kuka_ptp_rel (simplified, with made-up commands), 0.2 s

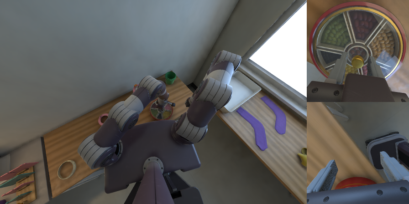R joints 44 42 34 109 -1 -6 -126, 262 -381 99, 0 0 -100, -99 12 0, 94. L joints -52 73 2 84 1 21 99, 332 -166 65, 0 -1 -100, 74 -68 0, 46. Torso joints 833. Base. Camera 3 -17 908, 43 -10 -90, -23 -97 0

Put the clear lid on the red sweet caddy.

L: PTP_REL {A1 0.08, A2 -1.11, A3 0.13, A4 0.97, A5 0.03, A6 0.01, A7 -0.11}
L: GRIP(48.9)
